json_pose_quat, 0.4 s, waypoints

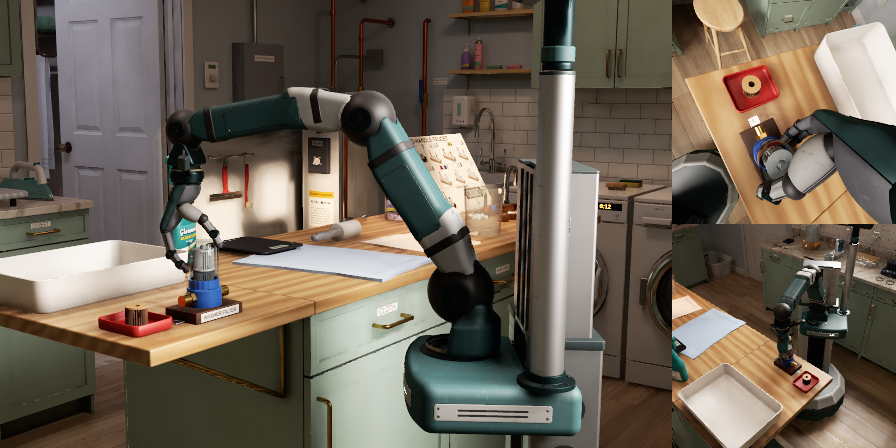R 540 -117 120, -58 11 -80, 79 -15 -59, 68, tips 17 5 125, 21 88 125, 4 88 125. Base. Camera 188 1520 425, 6 -99 -15, -100 -6 0
{"arm": {"position": [0.540, -0.117, 0.120], "rotation": [0.241, -0.733, -0.605, 0.199], "gripper": 0.068, "thumb": [0.017, 0.005, 0.125], "index": [0.021, 0.088, 0.125], "middle": [0.004, 0.088, 0.125]}, "base": [0.000, 0.000, 0.000]}

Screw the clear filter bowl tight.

{"arm": {"position": [0.539, -0.120, 0.119], "rotation": [0.309, -0.922, -0.221, 0.073], "gripper": 0.054, "thumb": [0.018, 0.039, 0.120], "index": [0.020, 0.066, 0.123], "middle": [0.004, 0.073, 0.123]}, "base": [0.000, 0.000, -0.001]}
